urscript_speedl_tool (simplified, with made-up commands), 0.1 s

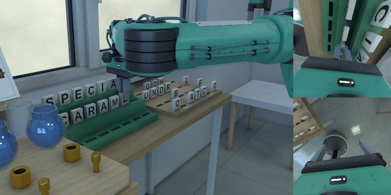R 499 103 1350, 0 100 0, 78 0 63, 110. L -70 307 925, 0 100 0, -79 0 61, 11. Base. Camera 369, 1 32 95, 100 -2 0

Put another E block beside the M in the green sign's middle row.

right: speedl(in_tool([0.000, 0.000, 0.000, 0.00, 0.00, 0.00]), a=5)
right: rq_move(0)
left: speedl(in_tool([0.004, -0.003, 0.005, 0.00, 0.00, 0.00]), a=5)
left: rq_move(255)
set_base([0.000, 0.000, 0.00])
